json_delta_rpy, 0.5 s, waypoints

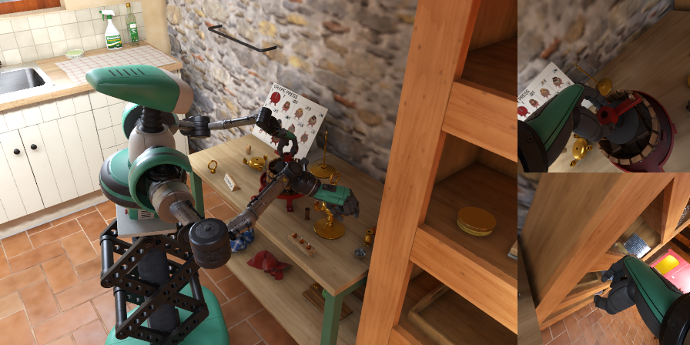R 555 -399 1060, 36 -21 -91, 79 -45 42, 18, tips 15 24 124, 15 70 126, 6 43 74, -10 40 66, -21 39 60. L 579 168 945, 1 -1 -100, -96 -28 -1, 30, tips 18 -23 124, 24 -69 125, 6 -68 125, -10 -43 55, -22 -42 51. Base. Camera -2 -1305 1889, 25 80 -55, 95 -30 -1

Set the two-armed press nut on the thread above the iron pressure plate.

{"right": {"position": {"x": -0.4, "y": 0.0, "z": -0.1}, "thumb": {"thumb_x": -0.1, "thumb_y": 0.1, "thumb_z": 0.0}, "index": {"index_x": -0.1, "index_y": -1.1, "index_z": -0.1}, "middle": {"middle_x": -0.4, "middle_y": 0.4, "middle_z": -0.6}, "ring": {"ring_x": -0.1, "ring_y": -0.1, "ring_z": -0.1}, "little": {"little_x": -0.6, "little_y": 0.1, "little_z": -0.5}}, "left": {"position": {"x": -0.6, "y": 0.5, "z": -0.4}, "rotation": {"roll": 0.1, "pitch": 0.0, "yaw": -0.6}, "grip": 0.34, "thumb": {"thumb_x": -0.1, "thumb_y": 1.6, "thumb_z": 0.2}, "index": {"index_x": 0.7, "index_y": -2.0, "index_z": 0.4}, "middle": {"middle_x": 0.3, "middle_y": -1.5, "middle_z": 0.2}, "ring": {"ring_x": -0.1, "ring_y": -0.3, "ring_z": -0.3}, "little": {"little_x": 0.4, "little_y": 0.0, "little_z": 0.1}}, "base": {"forward": -0.1, "left": 0.0, "turn_left": 0.0}}
